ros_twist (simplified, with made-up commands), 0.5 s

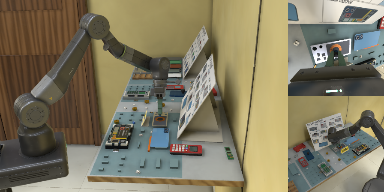R 627 54 43, -14 -33 -93, -34 -87 36, 12. Base. Camera 223 -1244 712, 23 89 -39, 96 -26 -4

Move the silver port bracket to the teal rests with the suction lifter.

twist: {linear: {x: -0.139, y: -0.089, z: 0.068}, angular: {x: 0.22, y: -0.10, z: 0.00}}
gripper: {position: 0.000}
cmd_vel: {linear: {x: 0.000, y: 0.000}, angular: {z: 0.000}}
